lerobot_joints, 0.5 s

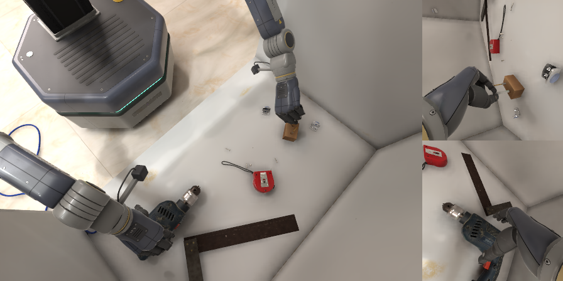R joints 34 50 -68 55 41 -55 13, 613 -227 209, -18 0 -98, 98 10 -17, 96, tips 15 -12 123, 21 106 124, 4 106 125, -13 107 122, -28 104 102. L joints 37 62 -121 34 25 20 0, 686 295 182, 69 25 -68, -35 94 -2, 0, tips 15 -39 124, 16 -55 125, 6 -45 65, -10 -42 58, -21 -41 53. Torso joints 41. Camera 718 -102 828, -25 22 -94, 70 72 -2
{"right_j1.pos": 34.1, "right_j2.pos": 49.6, "right_j3.pos": -68.3, "right_j4.pos": 55.3, "right_j5.pos": 40.5, "right_j6.pos": -55.3, "right_j7.pos": 12.8, "right_grip.pos": 100, "right_thumb_x.pos": 14.9, "right_thumb_y.pos": -12.1, "right_thumb_z.pos": 123.0, "right_index_x.pos": 21.1, "right_index_y.pos": 105.7, "right_index_z.pos": 124.2, "right_middle_x.pos": 3.9, "right_middle_y.pos": 106.3, "right_middle_z.pos": 125.3, "right_ring_x.pos": -12.5, "right_ring_y.pos": 106.7, "right_ring_z.pos": 121.6, "right_little_x.pos": -28.2, "right_little_y.pos": 104.4, "right_little_z.pos": 102.2, "left_j1.pos": 36.6, "left_j2.pos": 61.9, "left_j3.pos": -121.1, "left_j4.pos": 34.3, "left_j5.pos": 25.1, "left_j6.pos": 20.2, "left_j7.pos": -0.2, "left_grip.pos": 0, "left_thumb_x.pos": 15.1, "left_thumb_y.pos": -38.8, "left_thumb_z.pos": 124.1, "left_index_x.pos": 16.4, "left_index_y.pos": -54.7, "left_index_z.pos": 124.9, "left_middle_x.pos": 6.4, "left_middle_y.pos": -44.8, "left_middle_z.pos": 65.2, "left_ring_x.pos": -9.9, "left_ring_y.pos": -42.3, "left_ring_z.pos": 58.4, "left_little_x.pos": -21.4, "left_little_y.pos": -41.3, "left_little_z.pos": 53.2, "t1.pos": 41.3}

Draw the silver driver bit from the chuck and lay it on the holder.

{"right_j1.pos": 34.0, "right_j2.pos": 49.6, "right_j3.pos": -68.2, "right_j4.pos": 55.2, "right_j5.pos": 40.6, "right_j6.pos": -55.3, "right_j7.pos": 12.8, "right_grip.pos": 100, "right_thumb_x.pos": 14.9, "right_thumb_y.pos": -12.0, "right_thumb_z.pos": 123.1, "right_index_x.pos": 21.1, "right_index_y.pos": 105.6, "right_index_z.pos": 124.3, "right_middle_x.pos": 3.9, "right_middle_y.pos": 106.3, "right_middle_z.pos": 125.3, "right_ring_x.pos": -12.6, "right_ring_y.pos": 106.7, "right_ring_z.pos": 121.6, "right_little_x.pos": -28.2, "right_little_y.pos": 104.3, "right_little_z.pos": 102.2, "left_j1.pos": 35.7, "left_j2.pos": 61.2, "left_j3.pos": -121.3, "left_j4.pos": 32.4, "left_j5.pos": 25.0, "left_j6.pos": 21.2, "left_j7.pos": 0.4, "left_grip.pos": 0, "left_thumb_x.pos": 16.0, "left_thumb_y.pos": -44.1, "left_thumb_z.pos": 122.7, "left_index_x.pos": 17.1, "left_index_y.pos": -50.1, "left_index_z.pos": 123.2, "left_middle_x.pos": 6.4, "left_middle_y.pos": -43.8, "left_middle_z.pos": 66.2, "left_ring_x.pos": -10.0, "left_ring_y.pos": -42.3, "left_ring_z.pos": 57.8, "left_little_x.pos": -21.4, "left_little_y.pos": -40.3, "left_little_z.pos": 53.2, "t1.pos": 41.3}
